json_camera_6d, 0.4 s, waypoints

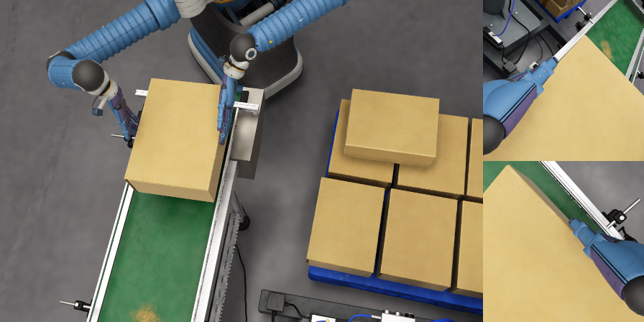R -265 -123 1550, 92 31 26, -36 33 87, 32, tips 62 120 83, 27 161 111, 4 173 116, -18 163 112. L -136 -161 1578, -88 36 31, -44 -87 -22, 32, tips 62 -120 84, 27 -161 110, 4 -173 117, -18 -163 111. Camera 2343, -10 -37 -92
{"right": {"position": [-0.265, -0.123, 1.550], "rotation": [-0.185, 0.892, -0.412, -0.357, 0.330, 0.874], "gripper": 0.032, "thumb": [0.062, 0.120, 0.083], "index": [0.027, 0.161, 0.111], "middle": [0.004, 0.173, 0.116], "ring": [-0.018, 0.163, 0.112]}, "left": {"position": [-0.136, -0.161, 1.578], "rotation": [-0.190, 0.325, -0.927, -0.437, -0.873, -0.216], "gripper": 0.032, "thumb": [0.062, -0.120, 0.084], "index": [0.027, -0.161, 0.110], "middle": [0.004, -0.173, 0.117], "ring": [-0.018, -0.163, 0.111]}}

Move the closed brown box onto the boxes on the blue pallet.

{"right": {"position": [-0.243, -0.121, 1.546], "rotation": [-0.186, 0.891, -0.414, -0.325, 0.342, 0.882], "gripper": 0.016, "thumb": [0.062, 0.121, 0.084], "index": [0.028, 0.155, 0.118], "middle": [0.004, 0.166, 0.124], "ring": [-0.018, 0.156, 0.119]}, "left": {"position": [-0.126, -0.161, 1.578], "rotation": [-0.191, 0.323, -0.927, -0.401, -0.888, -0.226], "gripper": 0.016, "thumb": [0.062, -0.120, 0.084], "index": [0.027, -0.155, 0.118], "middle": [0.005, -0.167, 0.124], "ring": [-0.017, -0.157, 0.118]}}
